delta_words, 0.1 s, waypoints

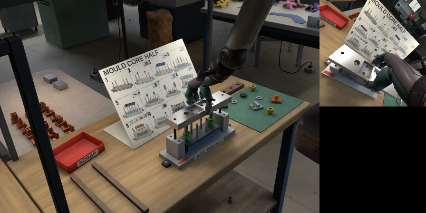R 100 548 928, 0 100 0, -66 0 75, 51, tips 16 11 124, 21 78 125, 4 78 126, -13 78 122, -27 72 109. Base. Camera 702, -3 50 86, 100 6 0

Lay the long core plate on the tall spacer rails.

R left 2 up 2 away 2 ccw 1 close 15t502545485i499473493m500484496r501494499l500500500 B500499500
